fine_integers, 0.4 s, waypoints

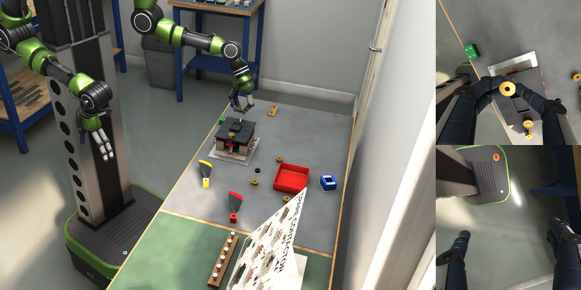R 175 -201 889, 4 -1 -100, 100 -5 4, 126, tips 0 -75 146, 12 74 147, -12 74 147. L 423 328 893, -6 1 -100, 99 -13 -6, 16, tips 0 18 145, 12 -16 146, -12 -15 146. Base. Camera 1186 -874 1732, -48 66 -58, 80 60 2
17521,-20122,88854,22496,21360,322,12610,0,-7487,14558,1151,7367,14672,-1152,7368,14672,42296,32779,89288,-23251,-20501,583,1629,0,1783,14459,1151,-1577,14620,-1152,-1535,14623,0,0,0

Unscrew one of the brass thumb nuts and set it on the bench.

17483,-20014,88818,22527,21390,371,12610,0,-7483,14560,1152,7361,14675,-1151,7361,14675,38105,38386,84288,-29489,-9428,390,212,0,877,14134,1152,-731,14338,-1151,-591,14283,-24,9,3
